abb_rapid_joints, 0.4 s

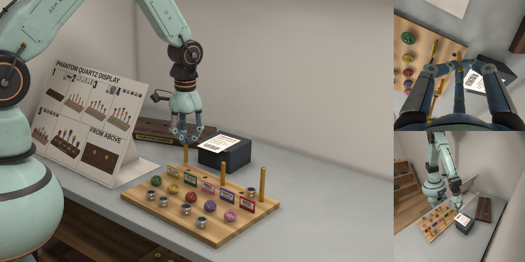R joints 16 33 108 3 32 -10, 444 -137 104, 0 -1 -100, 99 -16 0, 6, tips 0 -10 146, 11 6 145, -10 6 146. Torso joints 282. Base. Camera -584 -999 683, 72 58 -38, 63 -78 1
MoveAbsJ [16.3,33.2,107.7,3.5,31.7,-10.0], vmax, fine, tool0;
g_MoveTo 6.1;
Set_thumb [0.0,-9.7,145.5];
Set_index [10.6,5.8,145.4];
Set_middle [-9.8,5.6,145.6];
Set_torso [282.4];
Set_base [0.0,0.0,0.0];

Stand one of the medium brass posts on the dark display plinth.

MoveAbsJ [6.1,34.3,102.0,1.0,36.0,-5.3], vmax, fine, tool0;
g_MoveTo 0.0;
Set_thumb [0.0,2.3,139.5];
Set_index [-5.0,-2.7,135.8];
Set_middle [5.7,-3.4,136.1];
Set_base [0.1,0.0,0.0];
